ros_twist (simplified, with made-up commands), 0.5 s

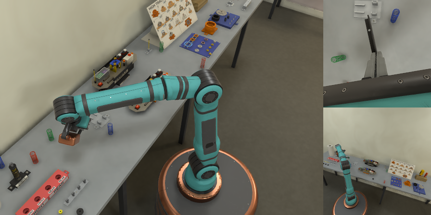R 634 192 1021, -1 -38 -92, -100 5 0, 1. Camera 201 1031 2125, 8 -68 -73, -98 -17 6

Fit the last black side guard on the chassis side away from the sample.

twist: {linear: {x: -0.129, y: -0.199, z: -0.018}, angular: {x: 0.00, y: 0.01, z: -0.14}}
gripper: {position: 0.003}
